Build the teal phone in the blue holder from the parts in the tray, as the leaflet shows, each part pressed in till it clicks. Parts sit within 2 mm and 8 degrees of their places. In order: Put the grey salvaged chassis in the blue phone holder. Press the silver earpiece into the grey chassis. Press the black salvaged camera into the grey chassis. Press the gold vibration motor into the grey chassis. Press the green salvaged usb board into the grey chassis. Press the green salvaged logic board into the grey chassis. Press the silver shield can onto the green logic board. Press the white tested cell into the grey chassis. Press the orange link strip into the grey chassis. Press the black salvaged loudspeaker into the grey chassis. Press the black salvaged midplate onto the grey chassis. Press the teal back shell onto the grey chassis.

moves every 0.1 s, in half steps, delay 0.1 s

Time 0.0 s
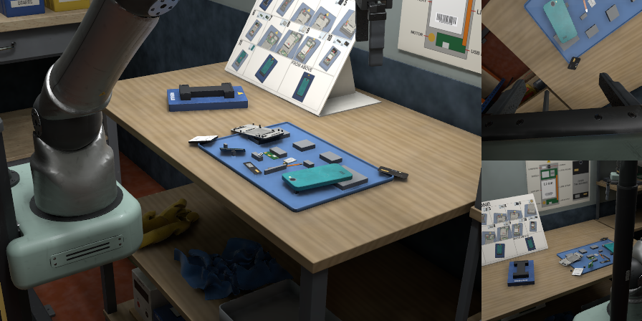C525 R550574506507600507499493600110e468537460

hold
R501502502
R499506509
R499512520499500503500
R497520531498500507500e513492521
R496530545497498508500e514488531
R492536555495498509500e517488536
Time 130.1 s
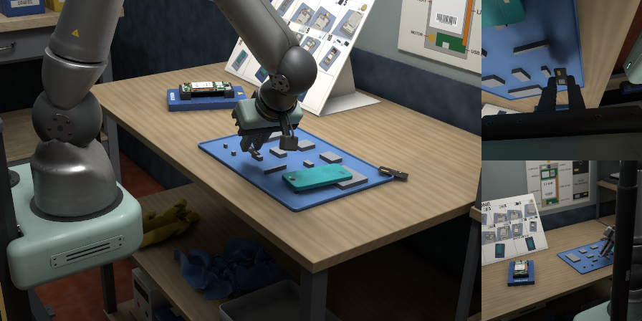C525 R502625532473579554408495461015e457515511

R464472594501506497500
R461484603501508497500
R459492604501510497500
R459496604501510497500
R461498603501510497500
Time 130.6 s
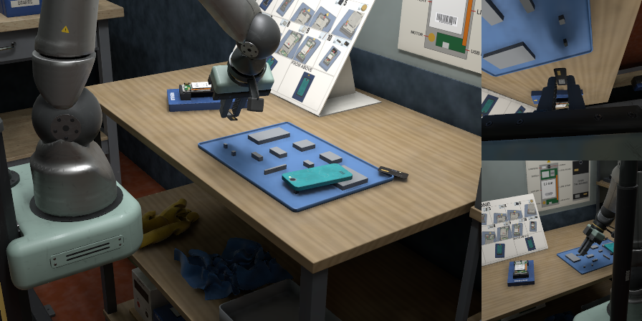C525 R492619559479580556405497468015e440510514

R461500603501510497500
R459500604501510497500
R459500604501510497500
R461500603501510497500
R461498603501510497500
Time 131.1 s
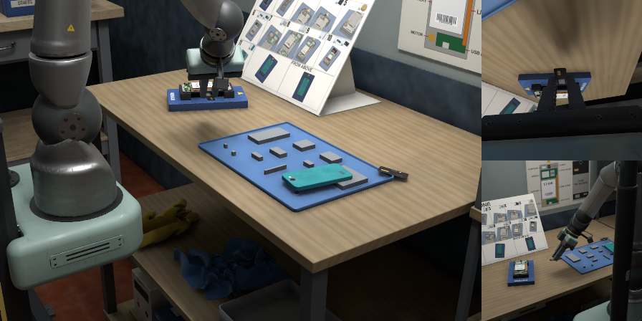C525 R480619587486581557403499476015e434509517

R459498604503510497500
R461498603503510497500
R465496598502508499500
R469500585502506499500
R475508568
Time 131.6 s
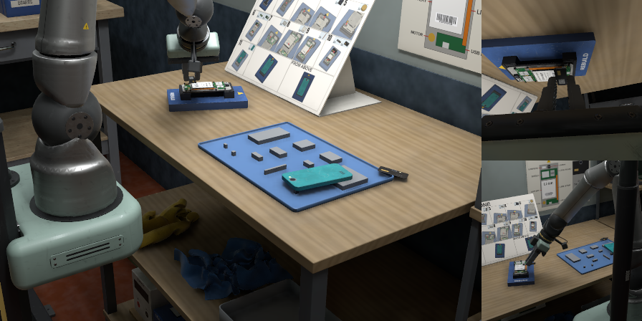C525 R470618615492580559401501485015e436510524

R489518537502502499500
R497528510
R500520500
hold
hold
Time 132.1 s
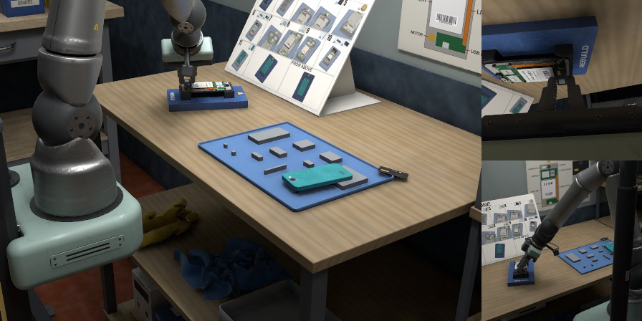C525 R467623622493580560401502486015e442512530

R502504499499500498500
R500506500500500496500
hold
R500502500
R501504502
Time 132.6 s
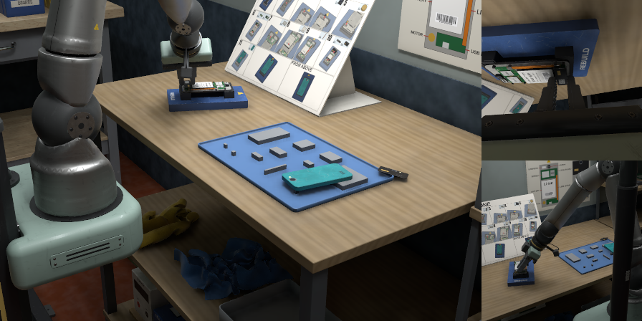C525 R467624622495580560401504486015e442512530

R501504502500500500510
R500500500500500500506
hold
R500494500
R500490500500500500494
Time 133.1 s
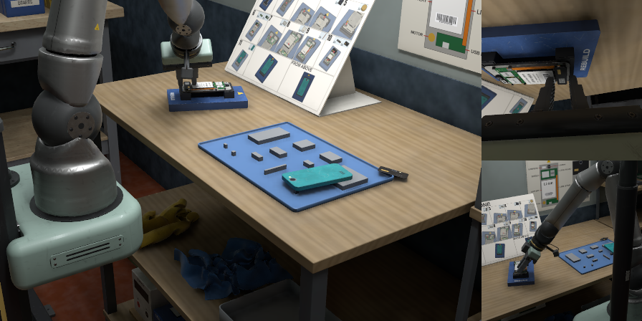C525 R467624622494580560401504486021e442512530

R507492502
R512498504500500500495
R510502503
hold
hold
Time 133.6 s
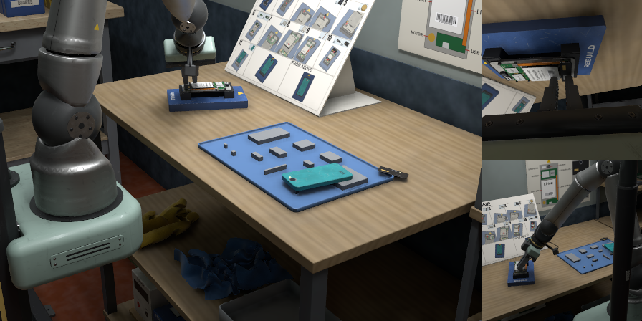C525 R469623622494580560401504486010e442512530

R500500500500500500497
hold
R500500500500500500497
hold
hold
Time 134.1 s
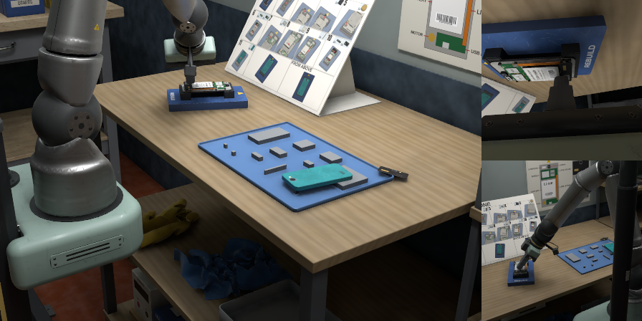C525 R469623622494580560401504486000e443512530

R500504500
R500508500
R500510500
R499512498
R499516498e517504504
R500518500e519504503
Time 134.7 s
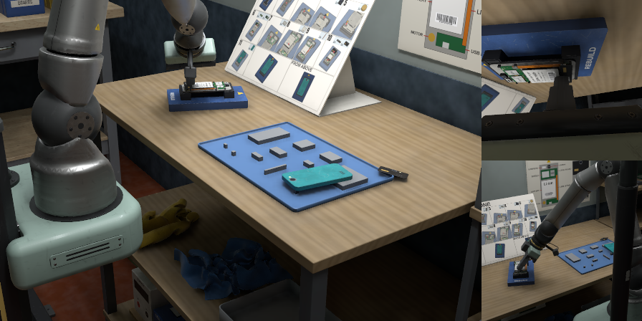C525 R469624622495579561401504486000e444513531

hold
hold
hold
R502496499
R508476493497496497540
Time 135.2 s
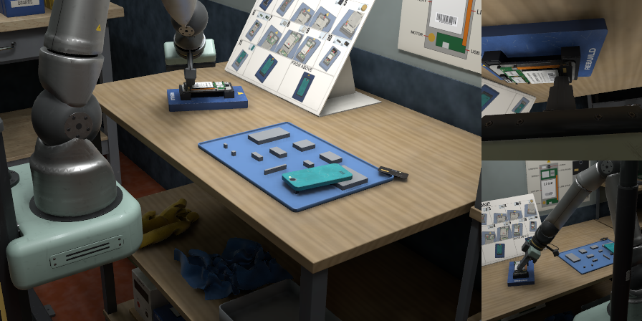C525 R469624622494579561401504486000e445513530

R529468469500488489540
R555476444500480483540
R573484428499472477524
R576490420501466470500
R579492417501460465500
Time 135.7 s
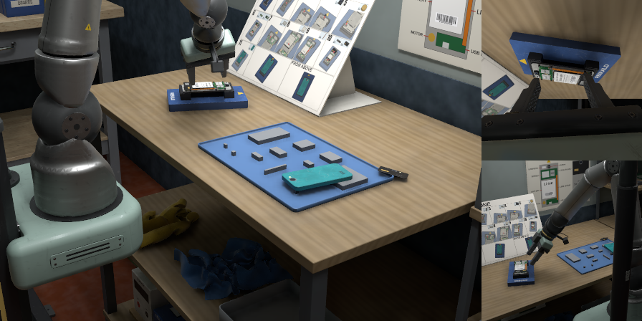C525 R482618609496580560407519468064e440511524

R580492419499458464500
R580494419498454462500
R580496419499450460500
R580496419498448458500
R580498419498448456500
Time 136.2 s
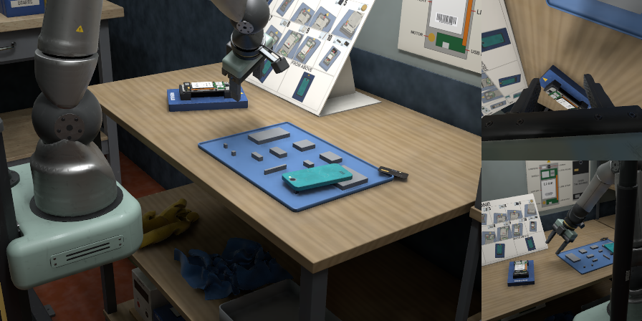C525 R504616586500581559442548434064e442511519

R580500419498446456500
R580502419498446456500
R580502419497446454500
R580502419495444455500
R580502419493446455500
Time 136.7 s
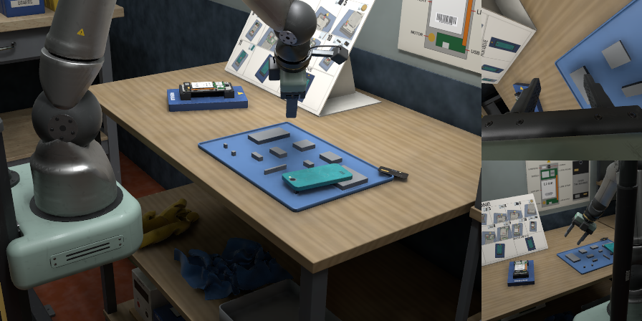C525 R526616563504581558506558418064e452513515

R580502419494448457500
R580504419495448459500
R580508419495450459500
R580510419493454462500
R578514420493458466500
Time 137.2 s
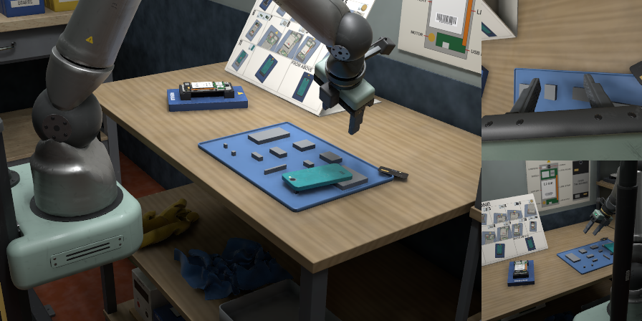C525 R549617540509582557564539434064e467519509

R577522422495462470500
R571528429496466474500
R559534442496474478500
R545538461496482484500
R524538484498490490500
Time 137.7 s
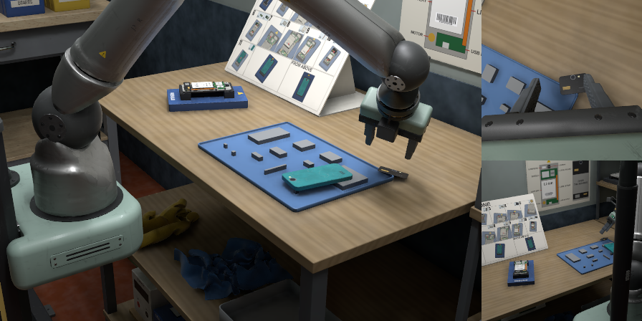C525 R568625522511582556589517458064e483530498

R509534501498496494500
R500518504
R499506503
hold
hold
R501510502
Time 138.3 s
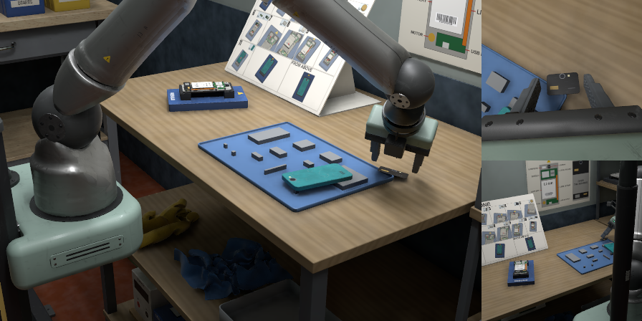C525 R570630521512582555591513461064e487533497

R500518504502500499500
R500518506
R501512504
hold
R500502500
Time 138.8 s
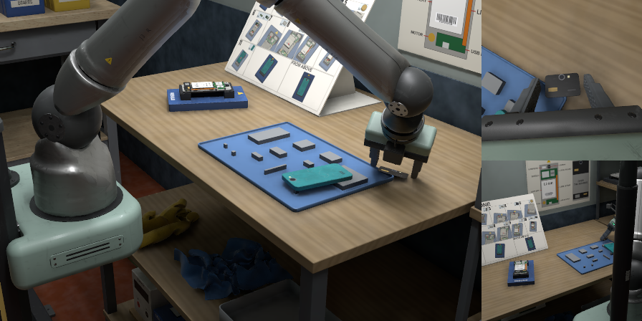C525 R570634522512582556591514461064e488535496

R500500500500500500494
hold
R500500500500500500494
hold
R500500500500500500494
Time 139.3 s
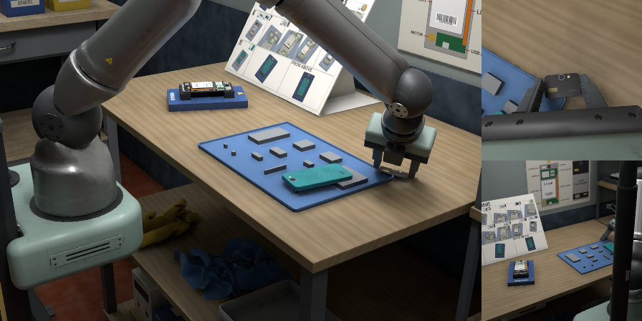C525 R570634522512582556591513461054e488535496

hold
hold
hold
R500478500
R497456503498502501500
R480446525496506501500
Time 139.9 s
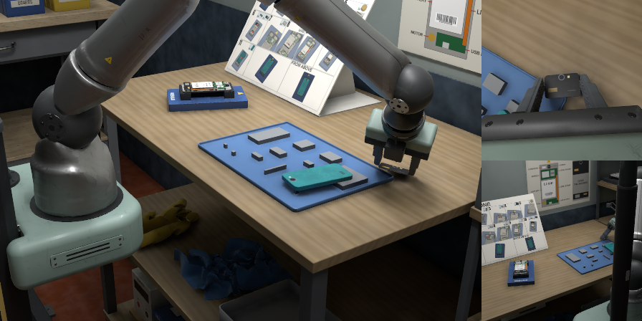C525 R570631522512582556591513460053e487534496

R462450550494510502500
R445458569493514503500
R435470580491518504500
R429482586491522504500
R429490588490524502500
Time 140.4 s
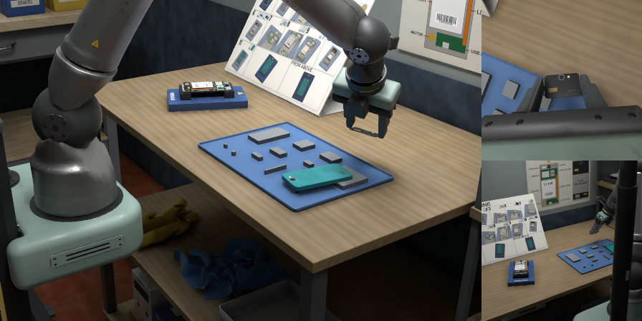C525 R556619539517586548584512448053e472522507

R429496588490526502500
R428498589489528500500
R429500588490528497500
R431500587494530496500
R437500579496528495500
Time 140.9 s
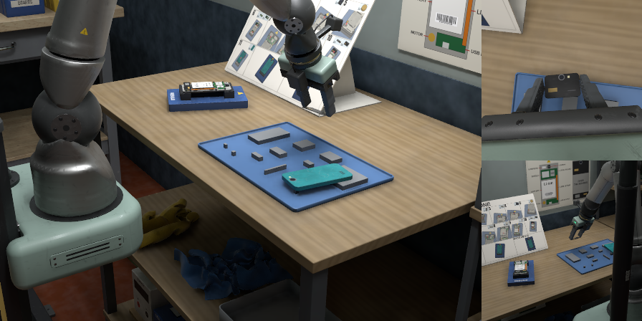C525 R537619564529590534567506426053e452513518

R444500570498524494500
R448500566500524494500
R451500560499522492500
R453498560501522491500
R454498559503522490500
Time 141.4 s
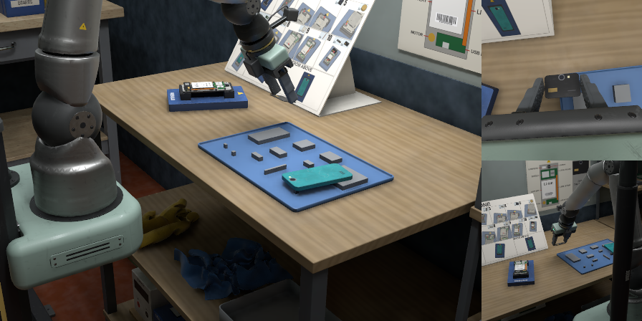C525 R521619582542588524549500413053e441511525

R451500560503520490500
R450500563503520490500
R445498569504522488500
R437500579505524485500
R432498585507522484500
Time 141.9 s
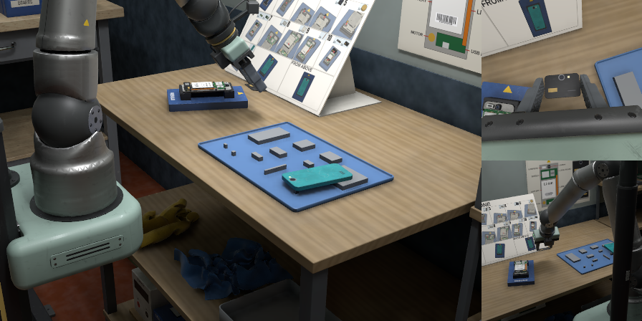C525 R507618600555582517531499405053e434512534

R431496587507520484500
R437498581507518486500
R445504567506512489500
R464512544503508492500
R483526522
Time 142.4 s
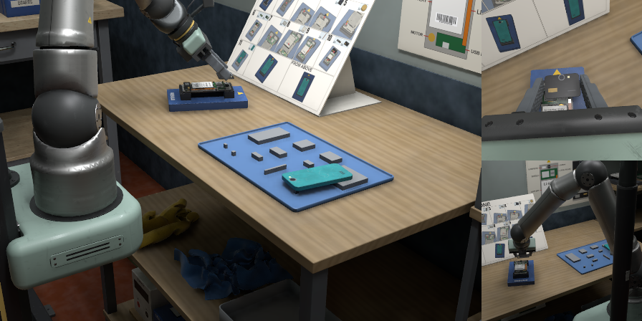C525 R490619621567573512516501401053e427516549

R496528506502502499500
R500514500
hold
hold
R501502497
R502506499501500497500
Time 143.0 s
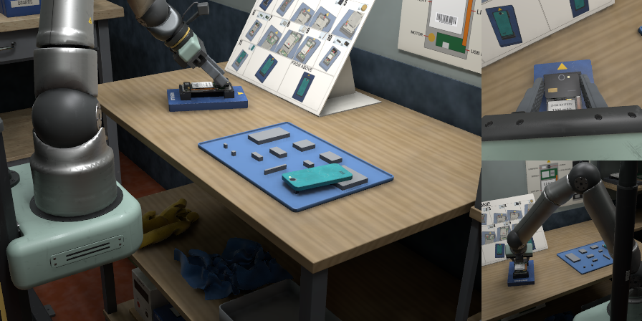C525 R489623623568572511514502401053e426519554

R500506500
R500506500
R502504499
R500504500
R500508500
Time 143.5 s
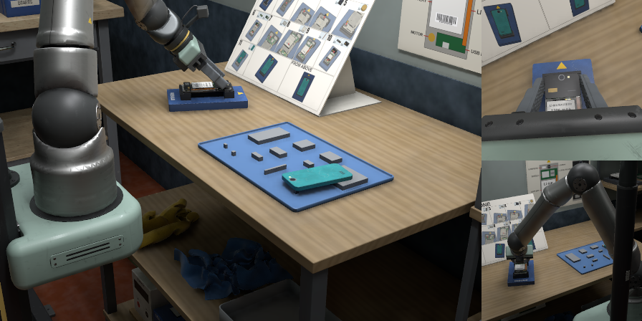C525 R489624623569572511514502401053e425519555

R500514500
R500518500
R500520500
hold
hold
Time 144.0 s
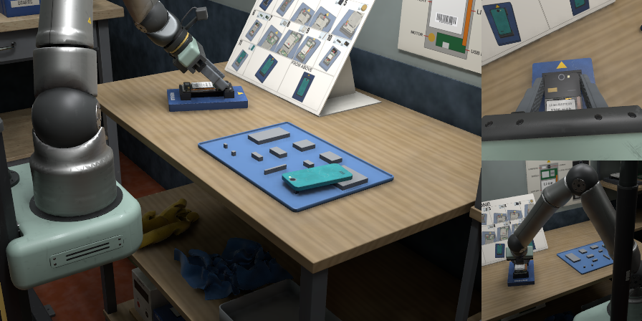C525 R489625623570571512514503401054e425520557

R500508500
R500500500
R500498500
R500496500499500503510
R500496500500500500506
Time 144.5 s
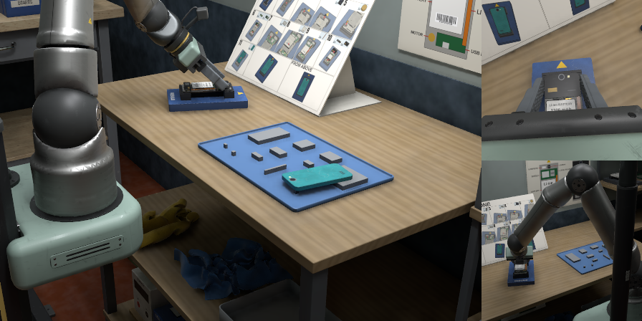C525 R489625623569571511514502401053e425520556

hold
hold
hold
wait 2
R502480495501502502500
R506462487504508505510
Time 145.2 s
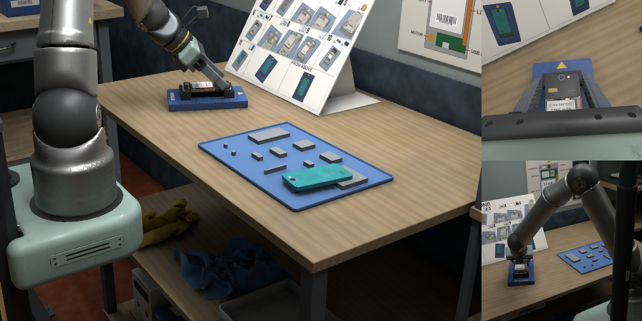C525 R489624623569571511514502401059e425519556

R516468459513518510500
R528486429519528516500
R538490405524540523500
R539492398530548527500
R539496398532558526500
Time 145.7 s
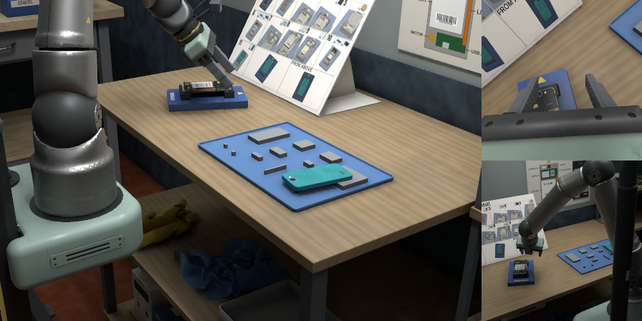C525 R495618608562578507491516402069e429513541

R539496398532564526500
R539498403531566524500
R536498406530568522500
R535500413529568519500
R535500413529568514500
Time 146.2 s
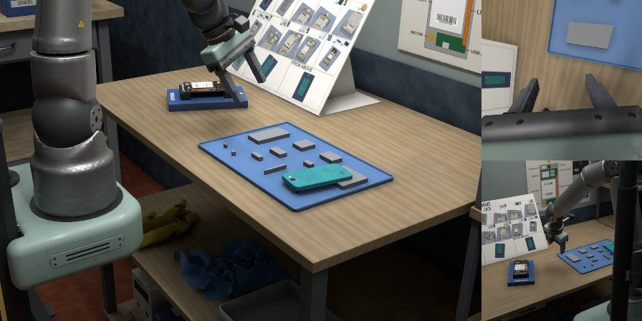C525 R505617581544590502432534435069e432510525

R535500413530570510500
R535502413531570507500
R534500411532568505500
R534500411534568504500
R536500411537568501500
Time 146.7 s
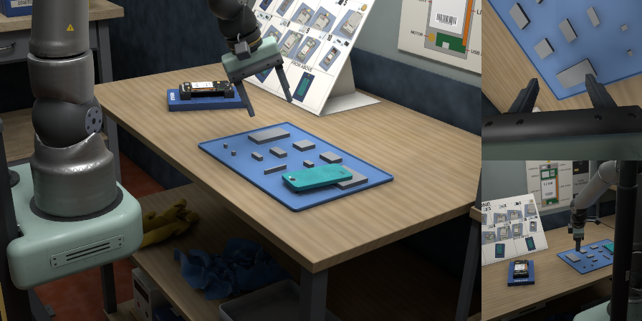C525 R515617556536593504407536503069e432509516

R537502408539568500500
R536504402540566499500
R538508401540562499500
R535512413534550499500
R529514426527540498500
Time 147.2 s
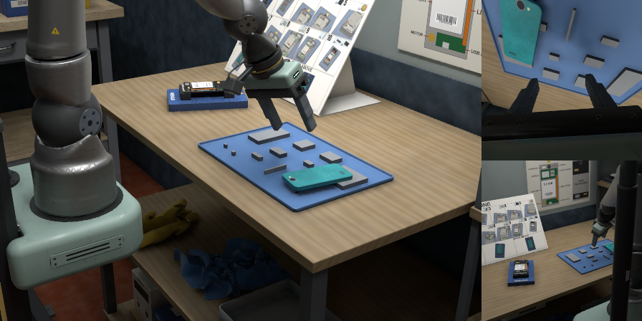C525 R525618530541590515431521569069e431509510

R526516436523534499500
R527524442522530500500
R525532456519524499500
R516534476512516497500
R509532494506508498500
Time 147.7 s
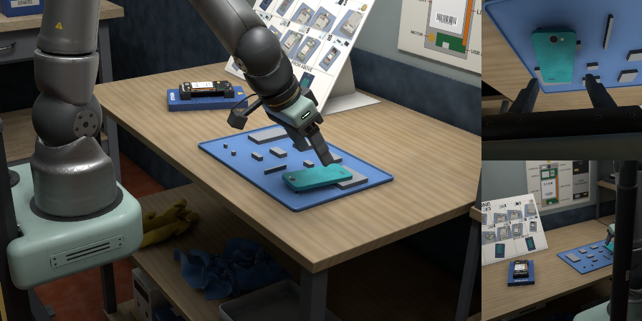C525 R532624512547586521456502590069e443511519

R504518500
R503506501502500499500
hold
hold
R498498501
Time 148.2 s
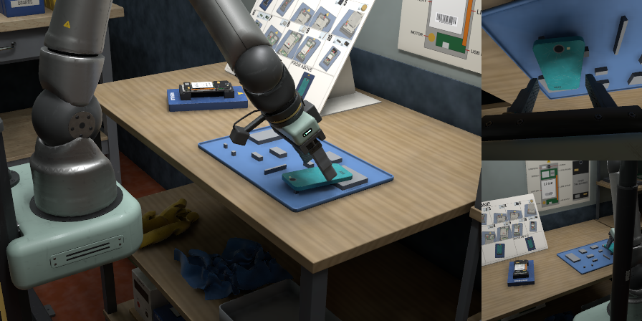C525 R534629512549585522459500591069e449512522

hold
R501506502
R503514501
R503516501501500502500
R501514502
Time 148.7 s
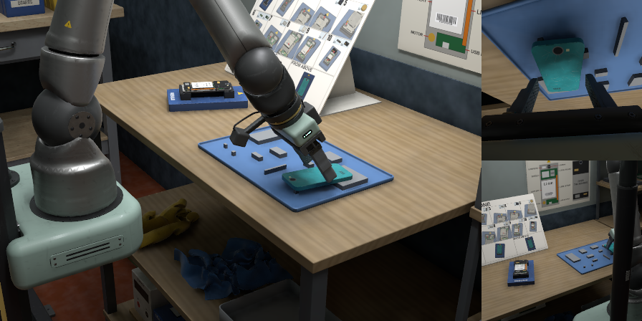C525 R534630512549585522459500591069e450513523

R501508502
R500504500
hold
hold
R501500502500500500460
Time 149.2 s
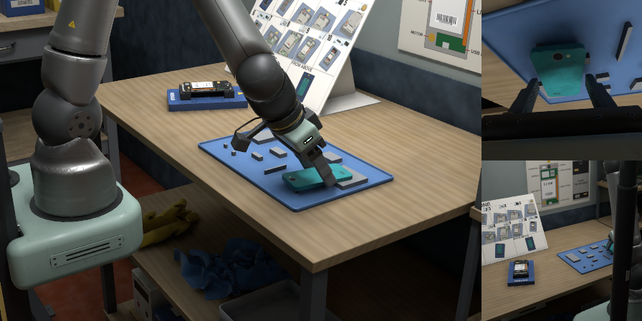C525 R534632512548585522459499591069e452514524

R501500502500500500460
R500500500500500500460
R500500500500500500490
R500500500500500500490
R500500500500500500490
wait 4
R500478500
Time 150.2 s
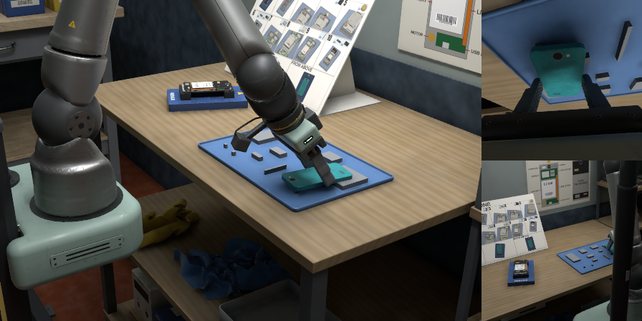C525 R534632512548585522459499591058e452514524

R498456505498496501500
R486448525490486502500
R476452548483476505500
R466462565479466506500
R462472573478460509500
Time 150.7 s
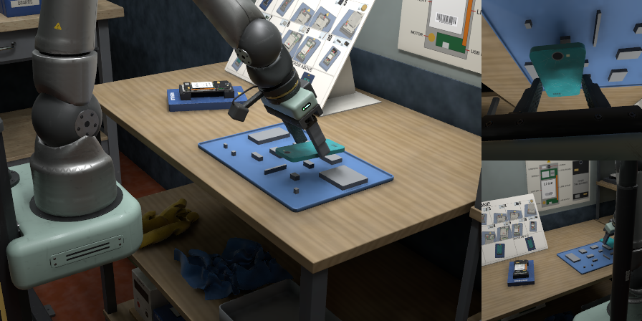C525 R530621520543588520447506585058e439510517

R459478581476452510500
R453482587472442511500
R452486590471434514500
R453490587474432515500
R454494585479430517500
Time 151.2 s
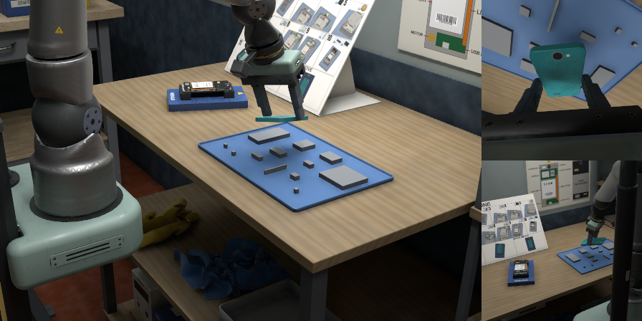C525 R518615544524596515411516542058e432509511

R455496582483430517500
R457498582486430519500
R458500579488430520500
R458500579493428520500
R458500579496428523500
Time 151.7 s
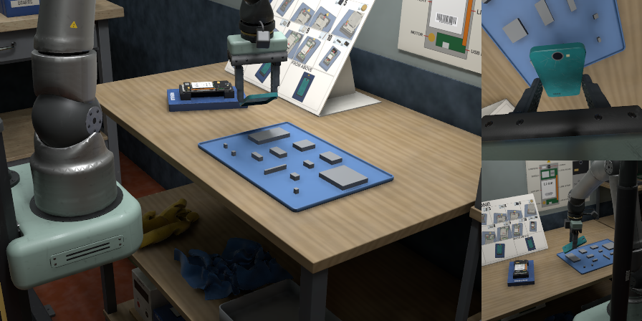C525 R506614566499600508403501474058e436510525

R458500579501430523500
R457502582504430522500e519520565
R455502582507430523500
R455506587510430526500
R455508589513434527500
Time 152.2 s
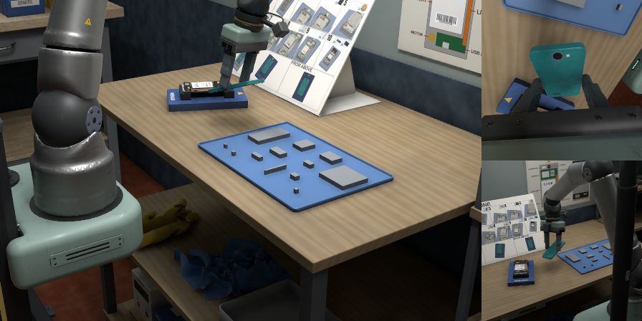C525 R494615589474597500443485419058e441515542

R452510592517436528500
R451510593518440525500
R452508592520448522500
R459510581516458519500
R469514562513470516500
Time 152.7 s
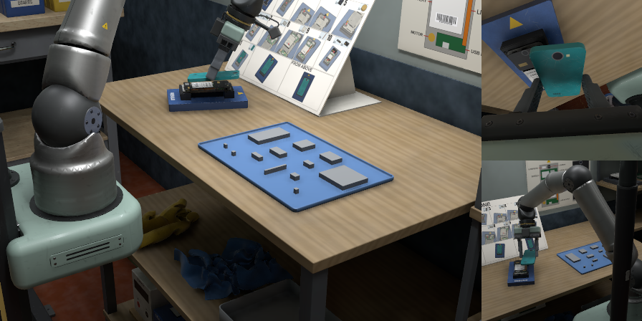C525 R481617614454588494500493400058e449525559

R479522539511482511500
R491530516506490504500
R499524503503496501500
R500510500
R499502498500500500500
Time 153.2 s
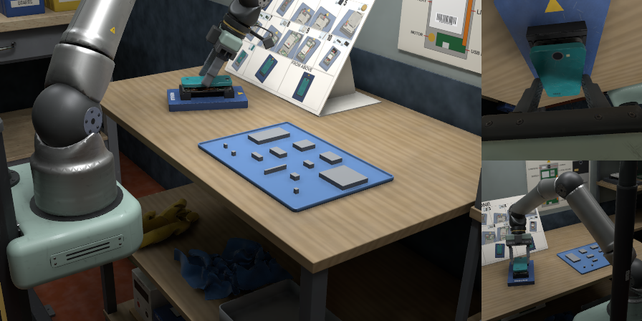C525 R477623621448585493513500401058e453531566

hold
hold
R500504500
R500508500
R500510500
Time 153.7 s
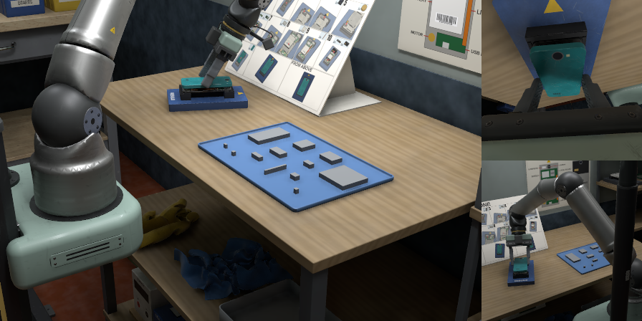C525 R477624621448585493513500401058e453531566

R500510500
R500508500
R500504500
R500506500
R500514500
R500522500
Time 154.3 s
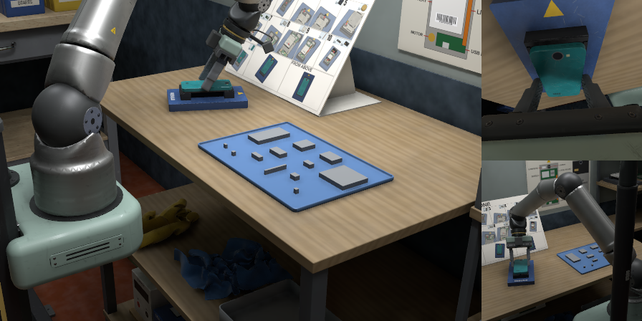C525 R477625621448585493513500401058e454532567

R500528500
R500530500
hold
R500520500
R500508500
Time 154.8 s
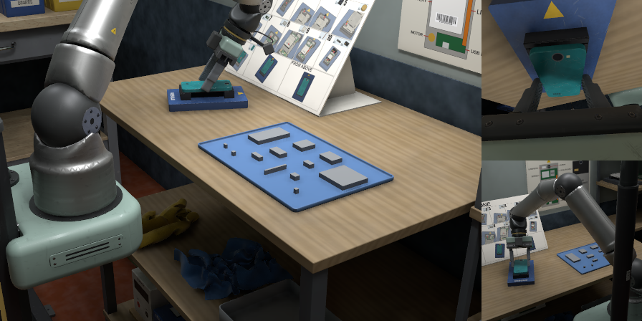C525 R477626621447585493513500401059e455532567

R500502500
R500500500499500498510
R500500500499500498506
hold
hold
